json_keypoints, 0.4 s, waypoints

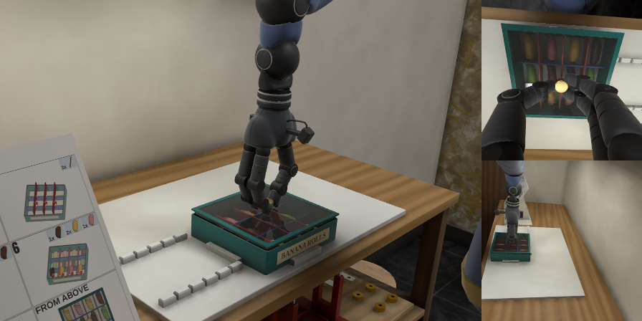R 614 -63 93, -1 2 -100, 1 100 2, 12, tips 0 -22 176, 15 13 178, -15 12 177. Base. Camera -30 718 533, 63 -69 -34, -72 -69 5
{"arm": {"points": [615.9, -64.8, 212.8, 614.3, -78.7, 92.5, 614.6, -46.4, 93.1], "thumb": [0.0, -22.1, 175.7], "index": [15.2, 13.1, 178.1], "middle": [-15.2, 12.2, 177.4]}, "base": [0.0, 0.0, 0.000]}

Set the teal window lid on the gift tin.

{"arm": {"points": [616.1, -64.3, 205.1, 614.7, -72.1, 84.9, 614.9, -52.1, 85.3], "thumb": [0.0, -2.4, 167.3], "index": [15.2, -3.3, 170.7], "middle": [-15.2, -2.4, 171.0]}}
